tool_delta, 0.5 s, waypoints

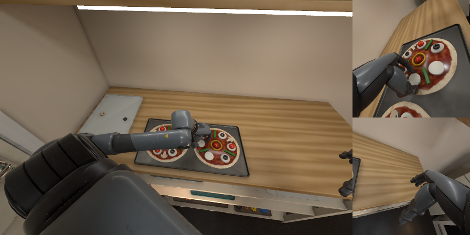R 446 358 128, 0 100 0, 71 0 71, 96, tips 17 -13 122, 29 106 123, 6 107 125, -18 107 121. L 121 565 353, 1 100 0, -88 1 -48, 21, tips 17 -20 123, 26 -70 125, 6 -44 67, -13 -42 60. Base. Head 38 48. Camera 1451, 0 74 67, 100 0 0

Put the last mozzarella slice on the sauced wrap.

R500500500 L500500504500500500485t500498500i500501501m500500500r500500500 B500500500 E500500
